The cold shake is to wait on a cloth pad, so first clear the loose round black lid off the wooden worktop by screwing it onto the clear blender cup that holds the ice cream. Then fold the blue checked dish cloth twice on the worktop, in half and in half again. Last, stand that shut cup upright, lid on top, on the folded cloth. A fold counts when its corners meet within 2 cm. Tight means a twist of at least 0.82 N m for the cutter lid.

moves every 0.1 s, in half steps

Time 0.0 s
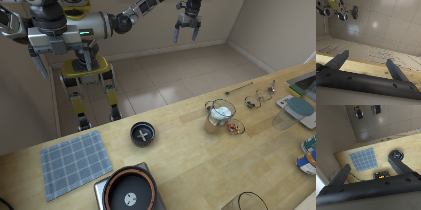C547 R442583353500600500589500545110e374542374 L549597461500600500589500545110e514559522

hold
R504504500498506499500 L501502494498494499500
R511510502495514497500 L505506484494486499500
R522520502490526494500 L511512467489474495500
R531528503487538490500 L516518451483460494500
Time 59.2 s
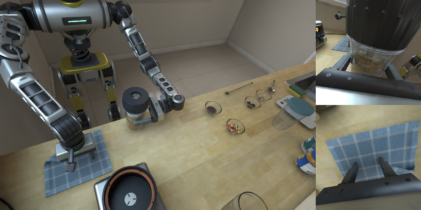C547 R449657314501600498411500454061e396582360 L489638358407514466466500594086e504628439

R508502498497494498500
R503502499
hold
hold
R500486500
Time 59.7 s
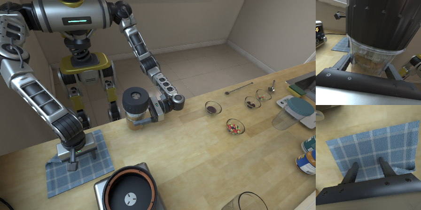C547 R450657314502600497413500452061e396582360 L489638358407514466466500594086e504628439

R498472499500502500495
R486466501500508500500
R470468503503514499489
R450478505503520499500
R440492506503524502489
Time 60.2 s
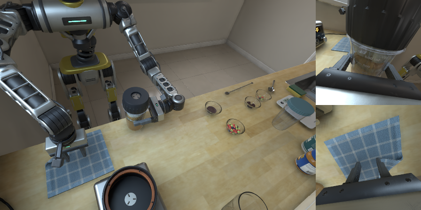C547 R442650315501600498407500462034e387574357 L489638358407514466466500594086e504628439

R439500507503526502500
R446504507503524502500
R465514504502514501500
R485522502502506501500
R496518502
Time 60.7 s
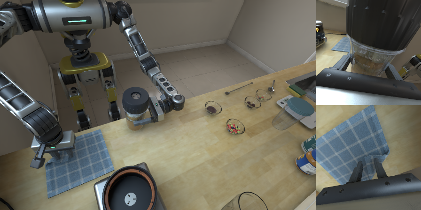C547 R432653316500600500403500476034e377572355 L489638358407514466466500594086e504628439

R500508500
R500502500
hold
hold
hold
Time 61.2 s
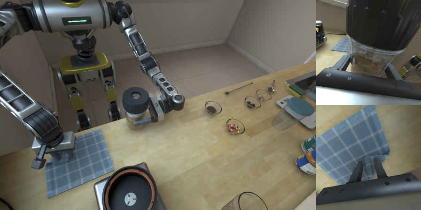C547 R432654316500600500403500476034e377573355 L489638358407514466466500594086e504628439

R498504499
R496514500
hold
hold
R500500500
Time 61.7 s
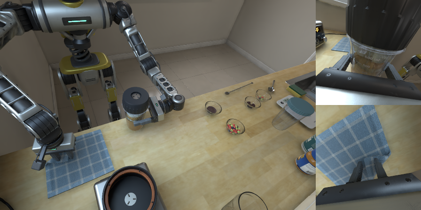C547 R432656316500600500403500476034e377574355 L489638358407514466466500594086e504628439

hold
R500502500
hold
R497500501500500500493
R496500500
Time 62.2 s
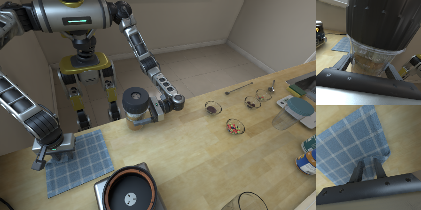C547 R432656316500600500403500476027e377574355 L489638358407514466466500594086e504628439

R494500499500500500489
R492500498
R491500499500500500490
R491502499500500500490
R492502498500500500497
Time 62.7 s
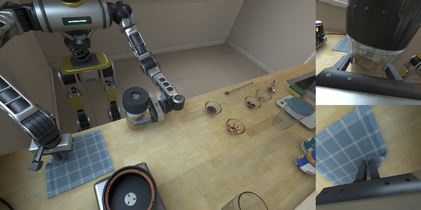C547 R430656315500600500403500476007e376574354 L489638358407514466466500594086e504628439

R494502499
R494502499500500500495
R496502500
R497504501
hold
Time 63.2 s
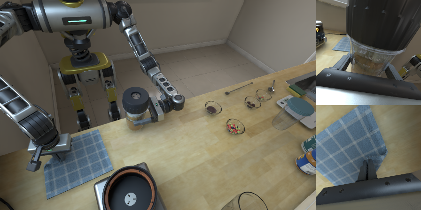C547 R429656315500600500403500476003e375574354 L489638358407514466466500594086e504628439

hold
hold
Re503494502
Re514482504
Re520476505
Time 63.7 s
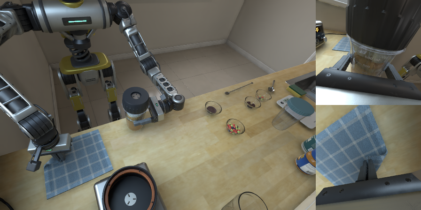C547 R429656315500600500403500476003e376572355 L489638358407514466466500594086e504628439

Re524474507
Re526478507
Re524476510
Re524478510
hold
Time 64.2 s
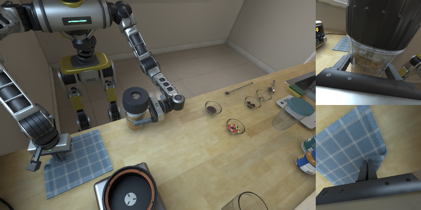C547 R429656315500600500403500476003e382565357 L489638358407514466466500594086e504628439

hold
R499500502
R496488502503504502500
R490476505510508504500e488500497
R485464509515512507500e484504495
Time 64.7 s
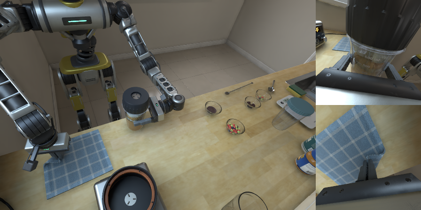C547 R427653316498600505402499480003e382564357 L489638358407514466466500594086e504628439

R476464513519516511500e486508496
R467476515519520514500e487516494
R459492517521524515500e484528492
R458508519518526516500e485536491
R463520518515524514500e491534492
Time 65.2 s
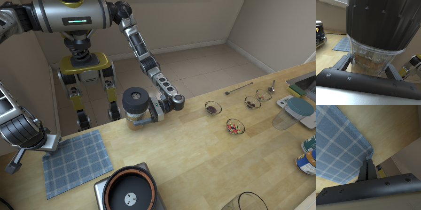C547 R419649320489597522401489497003e377570355 L489638358407514466466500594086e504628439

R473522514512518512500e497526498
R483518508506512509517e498522499
R492510505502506504500
hold
hold
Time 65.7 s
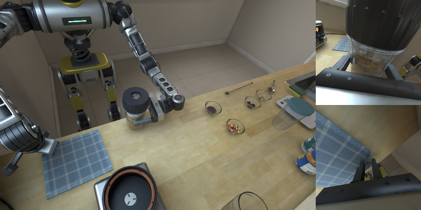C547 R415653322486595529402483506020e376575354 L489638358407514466466500594086e504628439

R497498501
R488492504503500502500
R480484506505498503500e480500497
R486470503503492499500e476494497
R497458498500486493503e479478499
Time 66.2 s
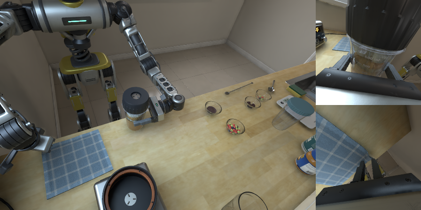C547 R412648322484594530401483502020e373574354 L489638358407514466466500594086e504628439

R510454487496478488500
R519462476491470485509
R527472463485464482500
R532480456482460480513
R532486456481460481500
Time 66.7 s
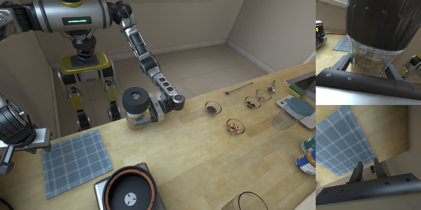C547 R418640314493599515404497472033e372569354 L489638358407514466466500594086e504628439

R530488459483464485500
R522492471487474490500
R514496481490484494500
R506498490493492496500
R502498497497496498503
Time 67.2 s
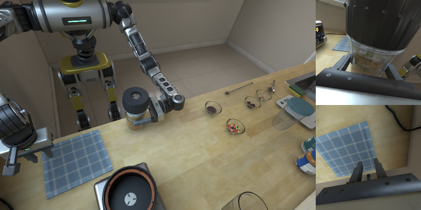C547 R423638307498600505411500455034e374569355 L489638358407514466466500594086e504628439

R500498500
hold
hold
hold
hold
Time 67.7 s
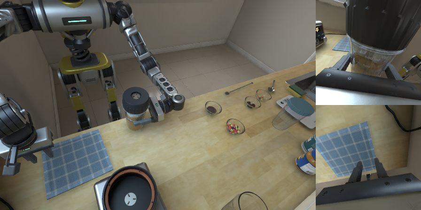C547 R423638307498600504411500455036e373568355 L489638358407514466466500594086e504628439

hold
Re504494500
Re511480505
Re517474506
Re519474507
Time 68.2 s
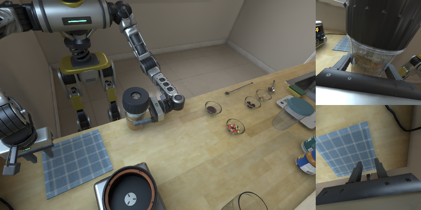C547 R423638308498600505411500455036e375565355 L489638358407514466466500594086e504628439

Re519478507
Re521478508
Re521480508
hold
hold
